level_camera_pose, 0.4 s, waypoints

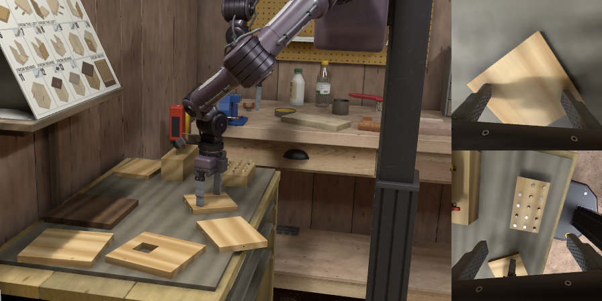R 43 347 1818, 0 100 0, 100 0 6, 110. L -33 555 1590, -3 100 1, 41 0 91, 97. Base. Camera 595, 1 26 97, 100 -2 0
R511587705500600500600500506110 L492639647497600501541500591097 B500500500

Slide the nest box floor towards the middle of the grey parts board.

R511587704501600500600500506110 L477641638498600500494499600098
